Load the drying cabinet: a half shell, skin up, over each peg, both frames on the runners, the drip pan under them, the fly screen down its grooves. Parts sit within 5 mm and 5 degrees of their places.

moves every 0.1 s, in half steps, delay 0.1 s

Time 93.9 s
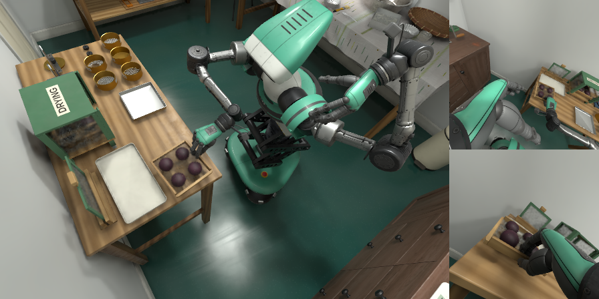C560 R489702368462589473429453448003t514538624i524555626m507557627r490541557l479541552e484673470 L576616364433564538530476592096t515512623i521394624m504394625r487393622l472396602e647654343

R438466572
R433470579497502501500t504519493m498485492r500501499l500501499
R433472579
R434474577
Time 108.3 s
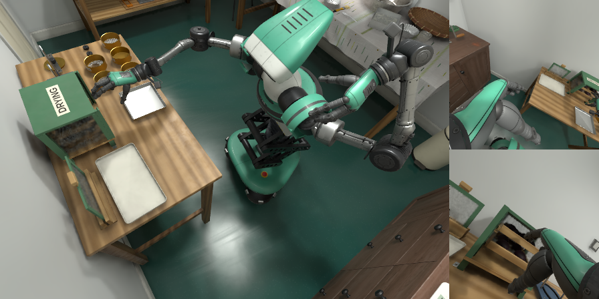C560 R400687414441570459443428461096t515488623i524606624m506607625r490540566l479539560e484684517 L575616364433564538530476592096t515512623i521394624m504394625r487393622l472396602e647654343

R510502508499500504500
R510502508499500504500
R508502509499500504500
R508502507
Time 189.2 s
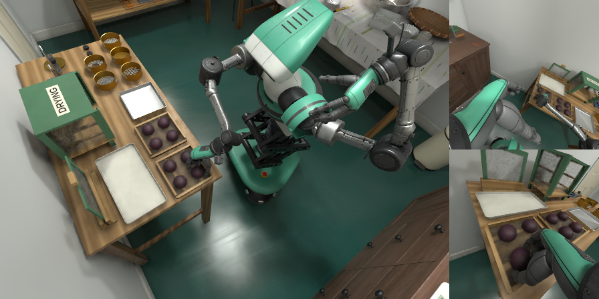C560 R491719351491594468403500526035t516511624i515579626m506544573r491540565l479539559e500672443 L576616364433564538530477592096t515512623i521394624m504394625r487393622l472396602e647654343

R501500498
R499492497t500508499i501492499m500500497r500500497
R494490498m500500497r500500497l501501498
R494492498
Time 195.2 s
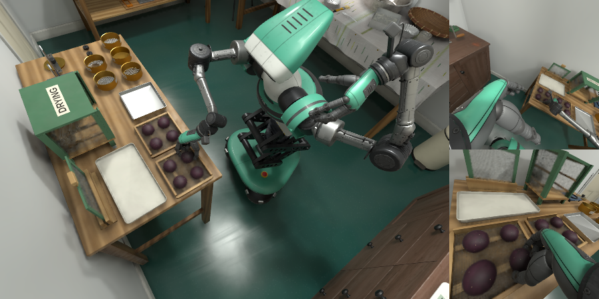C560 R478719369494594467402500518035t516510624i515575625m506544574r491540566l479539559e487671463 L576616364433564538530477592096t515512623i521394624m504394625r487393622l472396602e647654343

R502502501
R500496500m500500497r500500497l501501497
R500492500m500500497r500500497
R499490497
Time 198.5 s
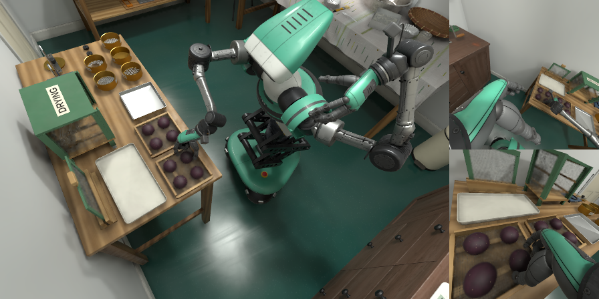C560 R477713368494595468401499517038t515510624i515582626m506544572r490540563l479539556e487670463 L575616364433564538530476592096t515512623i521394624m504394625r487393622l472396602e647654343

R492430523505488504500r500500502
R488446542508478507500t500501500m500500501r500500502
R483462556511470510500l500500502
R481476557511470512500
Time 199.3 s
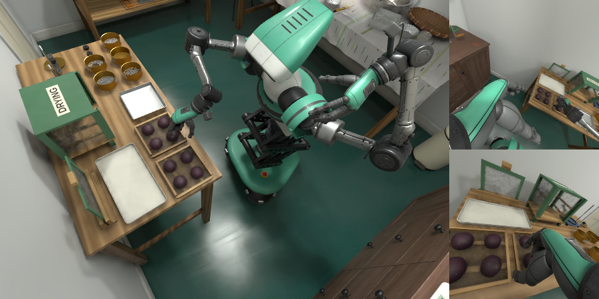C560 R473701382492597475401490491037t515511624i515582626m506544574r490540566l479539560e483663480 L576615364433564538530477592096t515512623i521394624m504394625r487393622l472396602e647654343

hold
hold
Rt500499500i500502500m500500501
Rt500494501i502507501m499501512
Rt500486501i505516501m498514535
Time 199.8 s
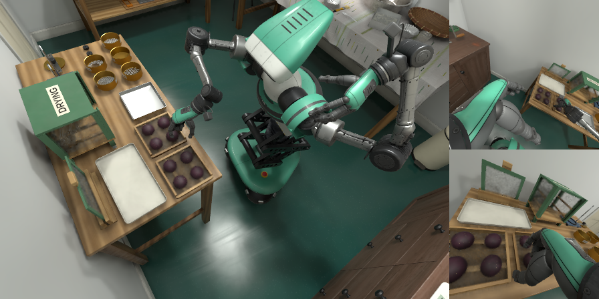C560 R473701382492597476401490492039t515510624i515584626m506543577r490540566l479539560e483663480 L575616364433564538530476592096t515512623i521394624m504394625r487393622l472396602e647654343

Rt500481499i506517500m499537547
Rt500483498i506515498m501557538
Rt500489498i504508498m502543519
Rm501528503
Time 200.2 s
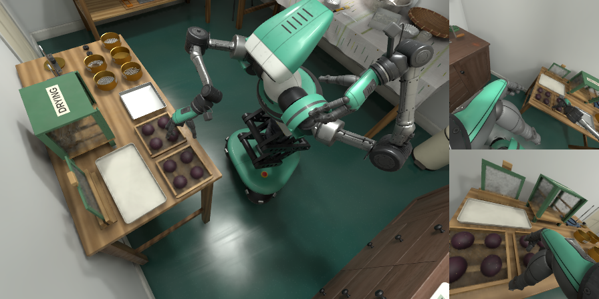C560 R473701382492597476401490492095t515489623i522603625m506594626r490540566l479539560e483663480 L575616364433564538530476592096t515512623i521394624m504394625r487393622l472396602e647654343

Rm500513499
hold
R499500504502498501500t500505501i501494501m500494499
R497500509502496501500t500511502i500488501m500489500
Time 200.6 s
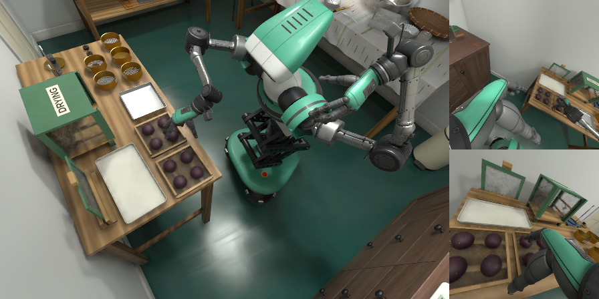C560 R473701382492597476401490491096t515489623i523604625m506605625r490540566l479539560e483663480 L575616364433564538530476592096t515512623i521394624m504394625r487393622l472396602e647654343

R495500515503494503500t500513501i500488500m500488500
R494502517503492503500t500513500i500489500m500489500
R494502519505490504500t500510500i500489500m500488500
R495504521505488504500t500511500i500488500m500488500
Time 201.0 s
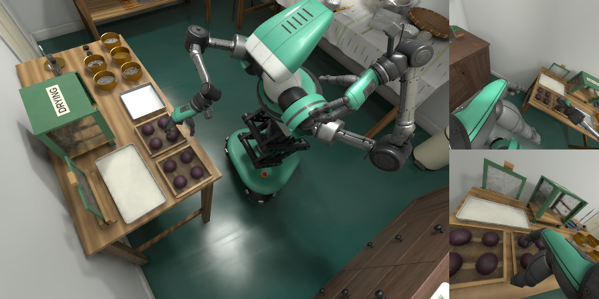C560 R472702386491597478402488486069t515504624i524588626m506589625r490540566l479539560e483663484 L575616364433564538530476592096t515512623i521394624m504394625r487393622l472396602e647654343

R492504523504488506500t500513500i500489500m500488500
R492504525504488506500t500511500i500489500m500488500
R492504525505488504500t500510500i500488500m500488500
R494504525505486504500t500509500i500488500m500488500
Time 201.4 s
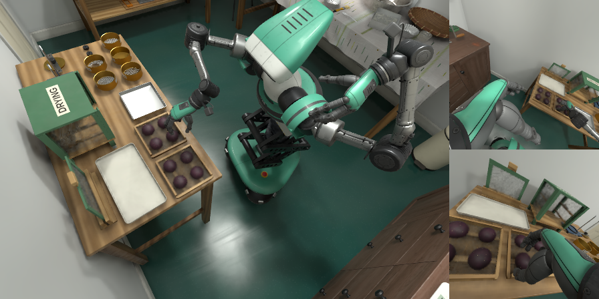C560 R470703390490597480404485477041t515518625i523573626m506573626r490540566l479539560e482663490 L575616364433564538530476592096t515512623i521394624m504394625r487393622l472396602e647654343

R494504525505486504500t500510500i500494500m500495500
R492504525504488506500t500502500i500499500
R492504525504488506500t500504499i500496499m500496499r500501499l500500499
R492504525505488504500t500502500i500498500m500498500r500500501l501500500
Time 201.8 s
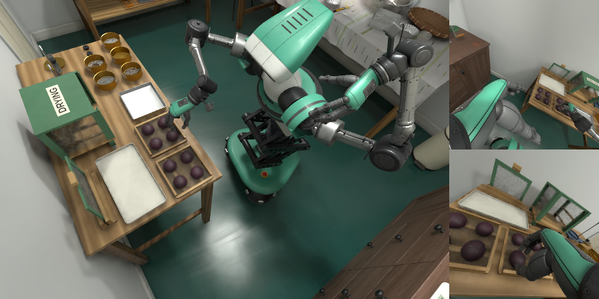C560 R468704395488598482407483468028t515524624i523567625m506567625r490540565l478539559e482664497 L575616364433564538530476592096t515512623i521394624m504394625r487393622l472396602e647654343

R494504525507486504500t500503500r500500501
R494504525507486504500t500507499i500498500m500498499r500500499l500501499
R494504525504486506500t500501500i500499500m500499500r500501500l500501500
R492504525504488506500i500501500m501500500
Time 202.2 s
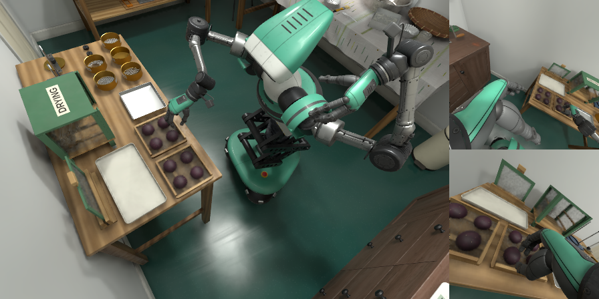C560 R466705401486598485412481457020t515530624i523564625m506564625r490540565l479540559e482665503 L575616364433564538530476592096t515512623i521394624m504394625r487393622l472396602e647654343

R492504525505488504500t500498500i500501500r500500501l500500501
R492504523505488504500m500501500
R495504521505488504500
R495504520505490504500
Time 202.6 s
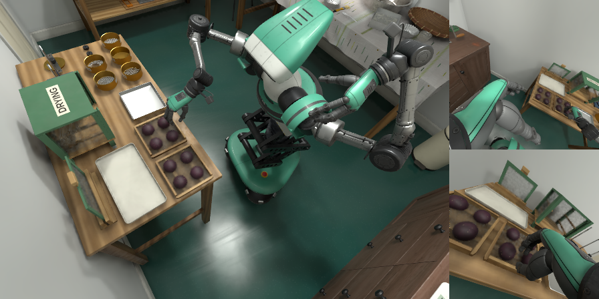C560 R465706405484598487416480450022t515528624i523565625m506565625r490540566l478539560e483666509 L575616364433564538530476592096t515512623i521394624m504394625r487393622l472396602e647654343

R494502519503492503500
R494502517503492503500
R495502513503492503500
hold
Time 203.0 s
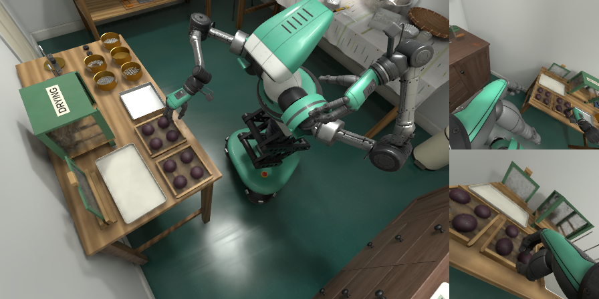C560 R464706408482598488419479445022t515528624i523565625m506565625r490540566l478539560e484666514 L575616364433564538530476592096t515512623i521394624m504394625r487393622l472396602e647654343

hold
hold
R500518500
R499536502
R497548501
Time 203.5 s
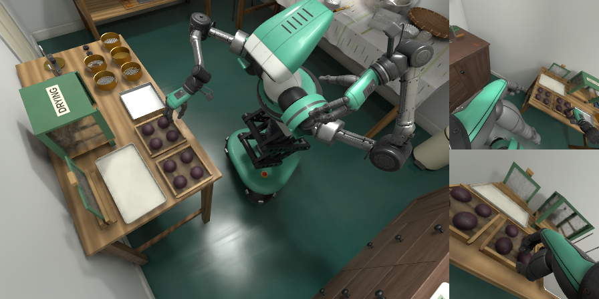C560 R464708408483598488419479445022t515528624i523565625m506566625r490540566l478539560e484668514 L576616364433564538530476592096t515512623i521394624m504394625r487393622l472396602e647654343

R497546501
R500542500
R502534501
R500520500
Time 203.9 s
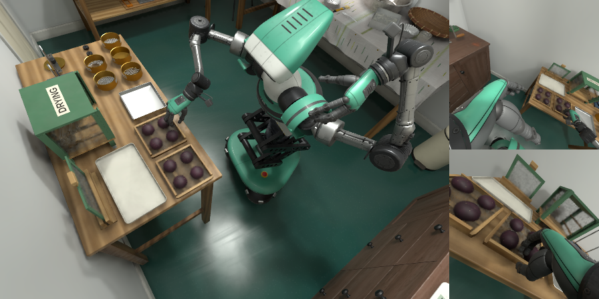C560 R463717408483598488419479445022t515528624i523565625m506566625r490540566l478539560e484672514 L575616364433564538530476592096t515512623i521394624m504394625r487393622l472396602e647654343

R500506500
hold
hold
Rt500504500i500495500m500495500
hold
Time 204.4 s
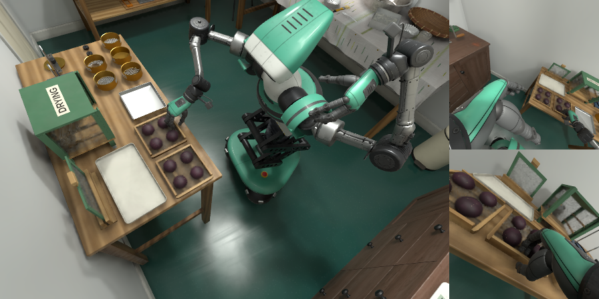C560 R463719409483598488419479445021t515529624i524564625m506565625r490540566l478539560e484672514 L575616364433564538530476592096t515512623i521394624m504394625r487393622l472396602e647654343

Ri500495500m500495500
Rt500503500i500495500m500495500
Rt500503500i500495500m500495500
Ri500495500m500495500
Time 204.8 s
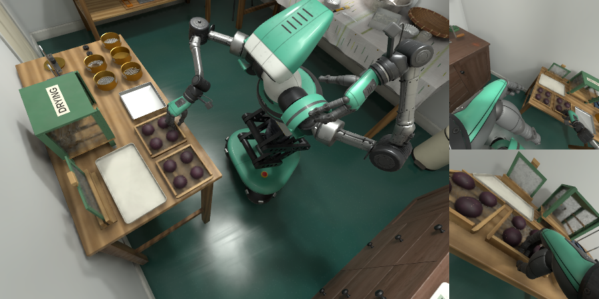C560 R463719408483598488419479445008t515534624i524557626m506557625r490540566l478539560e484672514 L575616364433564538530476592096t515512623i521394624m504394625r487393622l472396602e647654343

Rt500503501i500494500m500495500
Rt500503501i500494500m500495500
Rt500503499i500498499m500498499
Rt501511496i498495497m500496497r500500498l501500498
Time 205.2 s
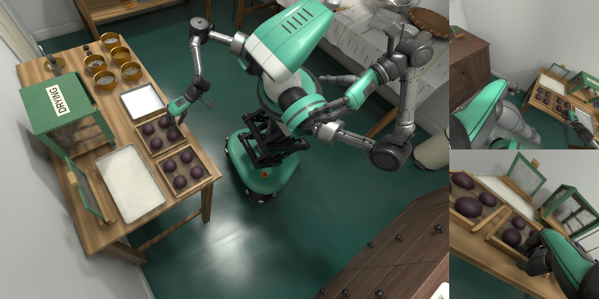C560 R463719409483598488419479445005t515534625i524554626m506554626r490540566l478539560e484672514 L576616364433564538530476592096t515512623i521394624m504394625r487393622l472396602e647654343

Rt502519492i497492495m499493495r500500497
Rt502521491i498491495m499492495l501500497
R502498501496500507500i498489496m499490495r500500497
R503494503487500519500r500500497l500500498
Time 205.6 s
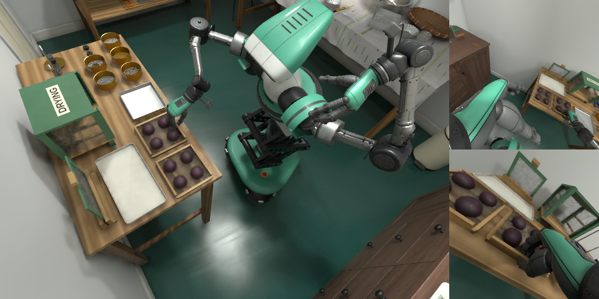C560 R463719408481597488420478445003t515536623i524554625m506554625r490540563l479540557e484672514 L575616364433564538530476592096t515512623i521394624m504394625r487393622l472396602e647654343

R505490504480500529500t502519493r500500497l500500498
R507486504478500533500r500500497l500500498
R505472504482500528500e505502516
R503446503i497488495r500501497l500501498
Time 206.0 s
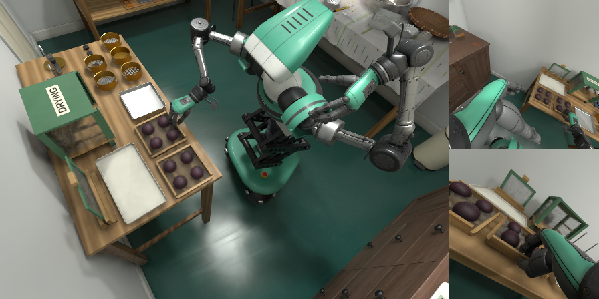C560 R464716409463590475426456449004t515537623i524555626m506556626r490540560l479540554e485675518 L575616364433564538530476592096t515512623i521394624m504394625r487393622l472396602e647654343

R491426508496500505500
R479420518497500501500
R457436534t503518494m500488494r499501498l500501498
R436456550
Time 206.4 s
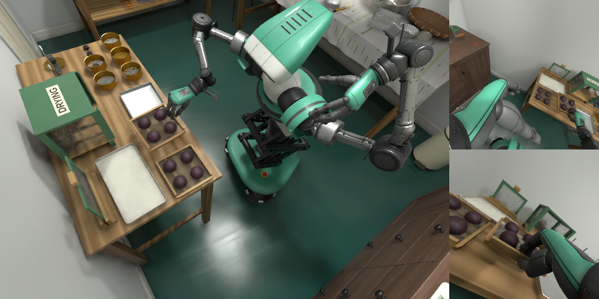C560 R458701413462588474427453450003t515537623i524555626m506556626r490541557l478541552e487670523 L576616364433564538530476592096t515512623i521394624m504394625r487393622l472396602e647654343

R423474560
R417480565m499487493r500502499
R417480565
R417480563497498501500e530500542
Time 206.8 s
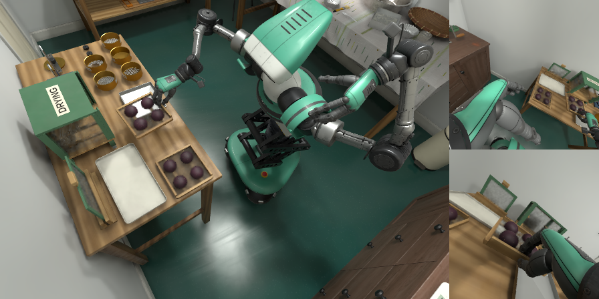C560 R443698424462589474427454450004t515537624i524555626m508556626r490543556l478541551e493672534 L575616364433564538530476592096t515512623i521394624m504394625r487393622l472396602e647654343

R423482560
R430482557
R450488540
R474492521t504518493
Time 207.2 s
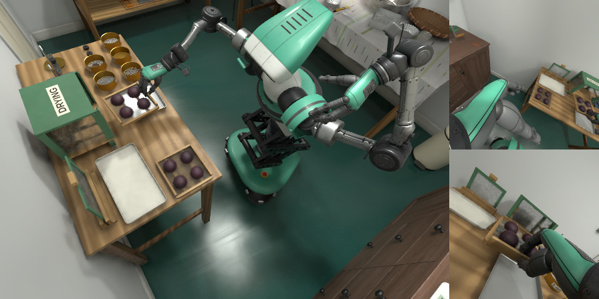C560 R429695435462588473427453450003t515537624i524555626m508556626r490543556l478541551e497672539 L575616364433564538530477592096t515512623i521394624m504394625r487393622l472396602e647654343

hold
hold
Rm497486492
R503498499499500502500l501499502
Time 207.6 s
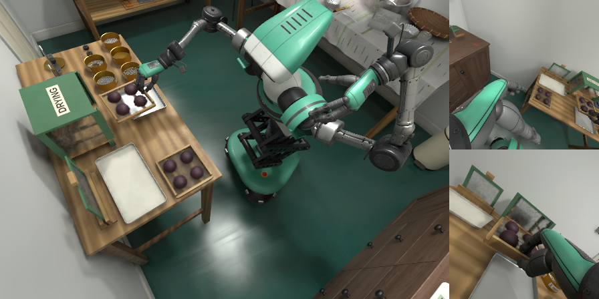C560 R428695435462588473427453450003t515537623i524555626m508556626r490543556l478541551e498672539 L575616364433564538530476592096t515512623i521394624m504394625r487393622l472396602e647654343

Rt503515495i498490496
Rm498488494
Rm498489494l501498501
hold
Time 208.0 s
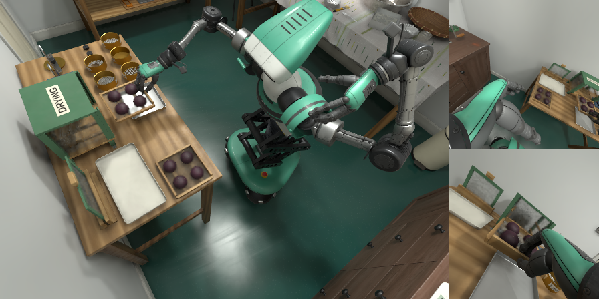C560 R428695435462588473428453450004t516536624i525555626m506555626r490543556l479540553e497672539 L575616364433564538530476592096t515512623i521394624m504394625r487393622l472396602e647654343

hold
hold
hold
hold
hold
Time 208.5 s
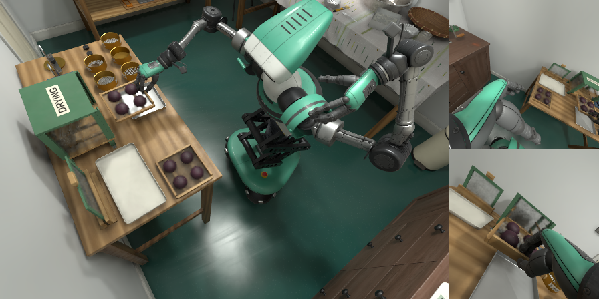C560 R428695435462588473428453450004t516536624i525555626m506555626r490543556l479539553e497672539 L575616364433564538530476592096t515512623i521394624m504394625r487393622l472396602e647654343

R490500492501502504500
R480502485504504508500
R475502481504504508500
R476500483503504505500
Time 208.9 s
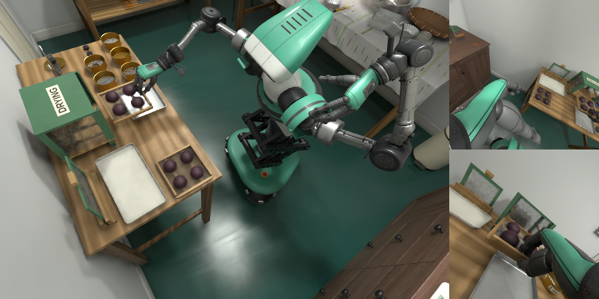C560 R425696432459588475428452450004t516536624i525555626m506555626r490543556l479539553e495672536 L575616364433564538530476592096t515512623i521394624m504394625r487393622l472396602e647654343

R483498488
R487496494
R493496496
hold
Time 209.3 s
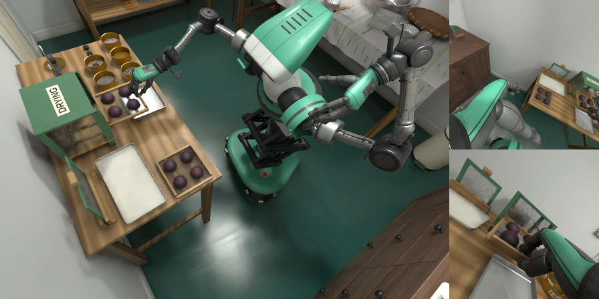C560 R422695430458587476428451451004t516536624i525555626m506555626r490543556l479539553e493671533 L575616364433564538530476592096t515512623i521394624m504394625r487393622l472396602e647654343

R501498498499500502500
hold
hold
R489498494
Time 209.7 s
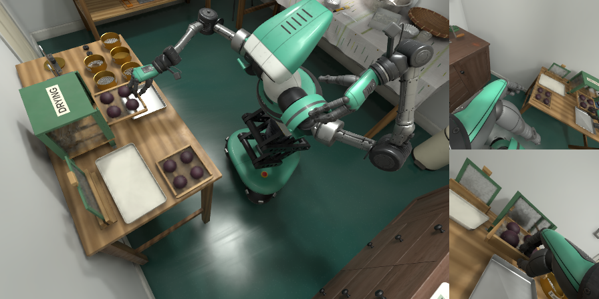C560 R422695430457587476428451451004t516536624i525555626m506555626r490543556l479539553e493671533 L575616364433564538530476592096t515512623i521394624m504394625r487393622l472396602e647654343

R477496486
R469496479
R467496478
R465498478
